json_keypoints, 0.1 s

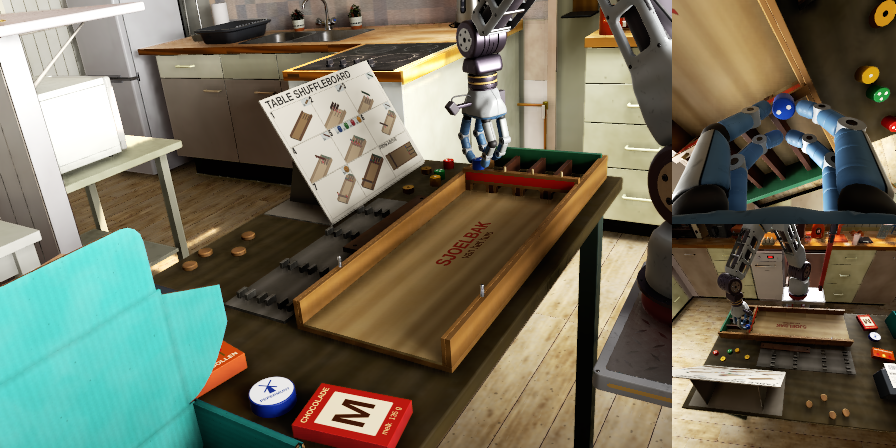R 755 -306 90, 0 0 -100, 87 -49 0, 27, tips 19 -21 147, 18 21 147, -18 9 142, -18 -9 142. Base. Camera 227 961 543, 55 -74 -39, -82 -55 -12
{"arm": {"points": [755.6, -306.4, 209.8, 734.9, -295.0, 89.9, 775.7, -317.8, 89.8], "thumb": [18.7, -21.3, 147.0], "index": [18.4, 21.5, 146.7], "middle": [-18.4, 9.2, 142.4], "ring": [-18.4, -8.8, 142.5]}, "base": [0.0, 0.0, 0.000]}

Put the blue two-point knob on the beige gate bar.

{"arm": {"points": [758.0, -308.3, 226.8, 733.6, -294.8, 106.8, 782.1, -321.9, 106.8], "thumb": [18.7, -25.3, 147.0], "index": [18.4, 25.5, 146.7], "middle": [-18.4, 22.2, 145.4], "ring": [-18.4, -21.8, 145.5]}, "base": [0.0, 0.1, 0.000]}
